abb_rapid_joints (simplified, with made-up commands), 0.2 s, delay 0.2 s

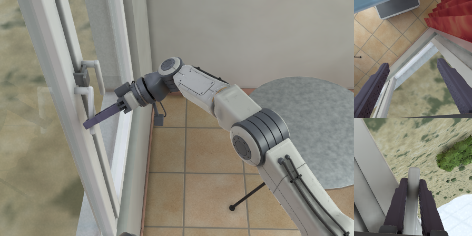R joints 26 58 50 70 66 -61, 963 -280 1279, 63 65 -42, -37 73 57, 17. L joints -16 -8 85 0 104 3, 532 113 1482, 0 0 -100, 22 98 0, 80. Torso joints 893. Camera 427 197 2082, 33 -56 -76, -87 -49 -2
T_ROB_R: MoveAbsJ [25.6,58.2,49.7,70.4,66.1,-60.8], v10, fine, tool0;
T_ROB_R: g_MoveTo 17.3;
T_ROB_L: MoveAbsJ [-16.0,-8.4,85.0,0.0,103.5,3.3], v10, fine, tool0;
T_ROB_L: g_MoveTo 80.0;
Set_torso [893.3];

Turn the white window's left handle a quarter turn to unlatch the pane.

T_ROB_R: MoveAbsJ [26.2,61.4,45.3,76.8,75.4,-43.7], v150, fine, tool0;
T_ROB_R: g_MoveTo 0.0;
T_ROB_L: MoveAbsJ [-15.9,-8.4,85.1,0.0,103.5,3.2], v10, fine, tool0;
